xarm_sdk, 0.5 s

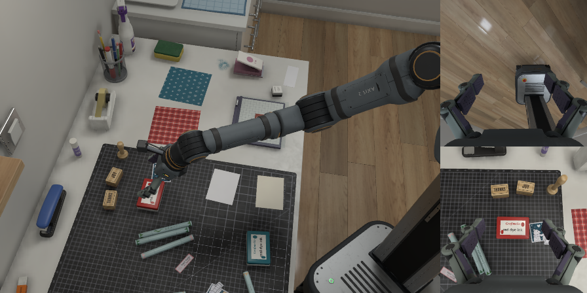R 626 -556 110, 41 -41 -81, -71 -70 0, 100. L 532 216 38, 0 0 -100, 0 -100 0, 106. Camera 871 55 1192, -36 -44 -82, -81 59 4
right.set_servo_cartesian([626.2, -555.6, 110.5, -179.8, -35.5, -45.7])
right.set_gripper_position(805)
left.set_servo_cartesian([531.8, 216.0, 38.5, -179.9, 0.1, 0.0])
left.set_gripper_position(850)

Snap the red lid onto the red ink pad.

right.set_servo_cartesian([626.9, -555.7, 116.9, -179.8, -35.4, -45.7])
left.set_servo_cartesian([531.9, 216.1, 38.4, -179.9, 0.1, 0.0])
